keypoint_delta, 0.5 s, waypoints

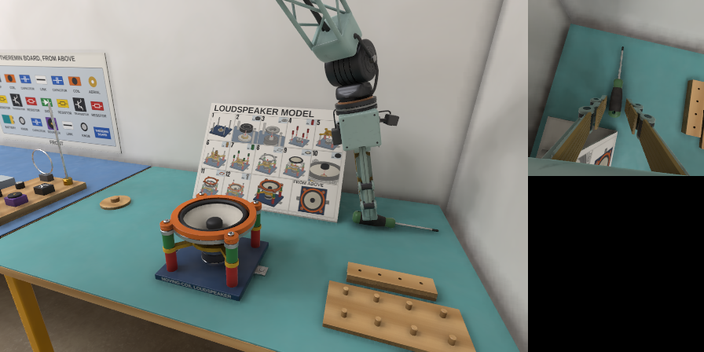R 266 321 645, 23 97 -5, -23 0 -97, 47. Camera 375, 1 36 93, 100 -2 0

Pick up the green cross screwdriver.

R500522500495499475506499526
